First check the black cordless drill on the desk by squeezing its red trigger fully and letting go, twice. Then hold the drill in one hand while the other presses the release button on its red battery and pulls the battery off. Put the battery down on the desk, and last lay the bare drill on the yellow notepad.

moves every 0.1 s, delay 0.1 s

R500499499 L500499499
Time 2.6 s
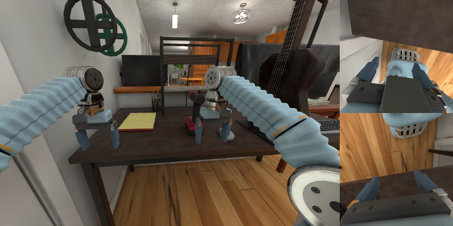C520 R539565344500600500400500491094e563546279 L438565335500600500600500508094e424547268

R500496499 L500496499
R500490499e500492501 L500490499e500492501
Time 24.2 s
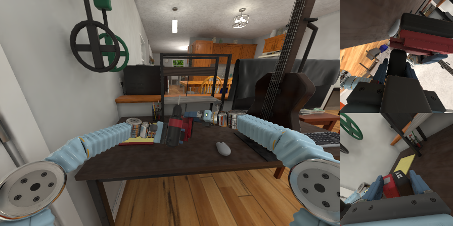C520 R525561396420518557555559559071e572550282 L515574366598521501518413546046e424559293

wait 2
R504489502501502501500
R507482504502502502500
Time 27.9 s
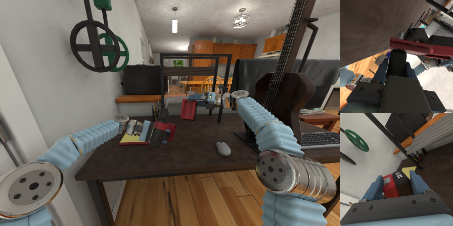C520 R532541408420513559555556562071e569556297 L494581377591541507537413532046e422561294

R505503491515501501500 L476509524512497519500
R504507489517503500500 L473509524512497519500
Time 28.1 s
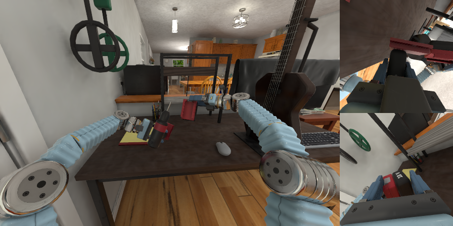C520 R532542407421506561555550567071e571554293 L490583382585552513548416525046e424561295

R502513487517506498500 L472507524512497519500
R500520485516508496500 L471505524512497520500
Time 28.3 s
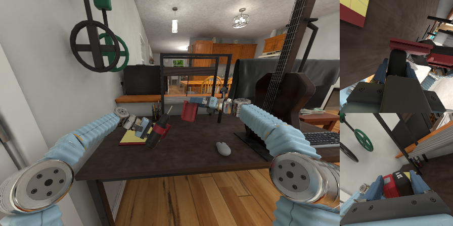C520 R533544406422501563557543570071e573552287 L486585385579559518556419520046e426561296

R497527481513509493500 L469504524511497520500
R494533479510509490500 L468502523511497520500
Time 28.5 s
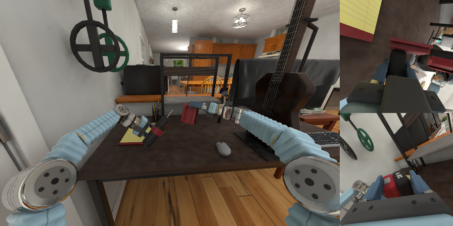C520 R533549403426496568563534570071e574550281 L480587391570567525566426514046e428562298

R492537478508509489500 L466500522511497520500
R491539479505508490500 L466498521510497520500
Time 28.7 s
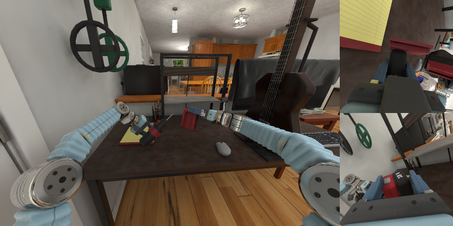C520 R532556399431497572569525567071e575548275 L474588395559574532576435510046e430562299

R492537484503505492500 L466497521510497519500
R494535489502503495500 L465495520510497520500
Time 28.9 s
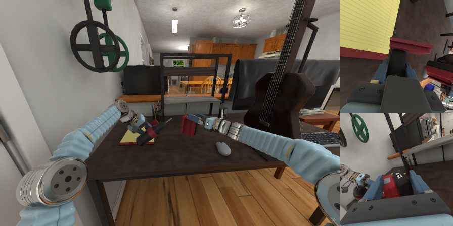C520 R530566395435500576575518564071e575548272 L466589401545580540585448506046e432563300

R497530494501501497500 L464492519510496520500
R499526497 L464490517509496520500
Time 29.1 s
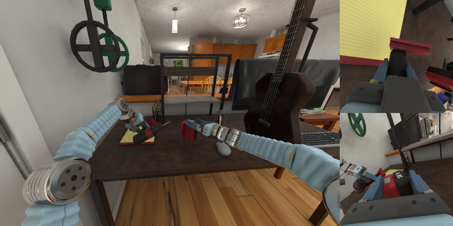C520 R529571394436501577576516563071e575548272 L461588404536581545590457505046e434563301

R500518498 L464487516509496520500
R500513499 L464485514509496521500
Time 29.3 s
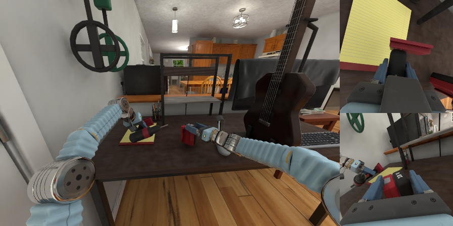C520 R529577393436501577576515563071e575548273 L452587409521582553596473505046e435564302

R499507499 L466485513509496520500
R499504499 L469487512507496518500
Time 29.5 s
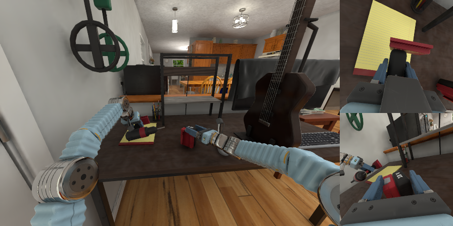C520 R529579393436501577576515563071e575548274 L446584412507580559599487506046e437564302

L477494513505497514500
R500501499500500500523 L485504514503498509500
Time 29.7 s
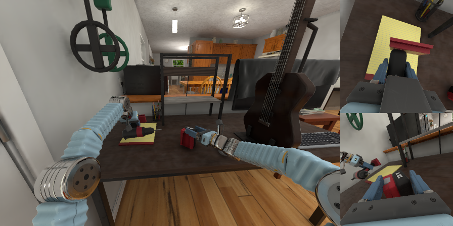C520 R529579393436501577576514563071e575548274 L442583415499579562600495507046e438565303

L492513516502499504500
L496518516
